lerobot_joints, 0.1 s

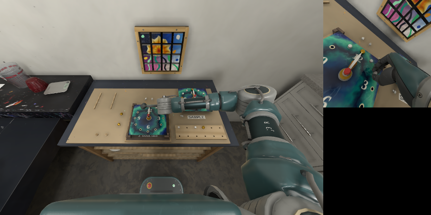R joints 77 29 -106 108 33 -71 95, 519 1 872, -1 1 -100, 100 1 -1, 5, tips 16 36 124, 25 54 125, 7 58 126, -10 43 56, -22 41 51. Torso joints 742. Base. Head 0 54. Camera 127 -3 1454, 59 0 -81, 0 -100 0
{"j1.pos": 76.9, "j2.pos": 29.3, "j3.pos": -105.7, "j4.pos": 107.8, "j5.pos": 32.9, "j6.pos": -71.4, "j7.pos": 94.9, "grip.pos": 5, "thumb_x.pos": 15.8, "thumb_y.pos": 35.8, "thumb_z.pos": 124.3, "index_x.pos": 24.7, "index_y.pos": 54.4, "index_z.pos": 125.2, "middle_x.pos": 6.5, "middle_y.pos": 57.8, "middle_z.pos": 125.5, "ring_x.pos": -10.0, "ring_y.pos": 42.9, "ring_z.pos": 55.6, "little_x.pos": -21.8, "little_y.pos": 41.4, "little_z.pos": 50.8, "t1.pos": 742.3, "forward.pos": 0.0, "left.pos": 0.0, "turn_left.pos": 0.0, "pan.pos": -0.1, "tilt.pos": 53.9}

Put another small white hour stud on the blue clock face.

{"j1.pos": 76.8, "j2.pos": 29.3, "j3.pos": -105.7, "j4.pos": 107.8, "j5.pos": 32.9, "j6.pos": -71.4, "j7.pos": 94.9, "grip.pos": 8, "thumb_x.pos": 15.8, "thumb_y.pos": 35.0, "thumb_z.pos": 124.3, "index_x.pos": 24.6, "index_y.pos": 57.0, "index_z.pos": 125.2, "middle_x.pos": 6.5, "middle_y.pos": 59.9, "middle_z.pos": 125.5, "ring_x.pos": -10.1, "ring_y.pos": 43.2, "ring_z.pos": 55.1, "little_x.pos": -21.4, "little_y.pos": 41.4, "little_z.pos": 50.9, "t1.pos": 742.3, "forward.pos": 0.0, "left.pos": 0.1, "turn_left.pos": 0.0, "pan.pos": 0.0, "tilt.pos": 53.9}
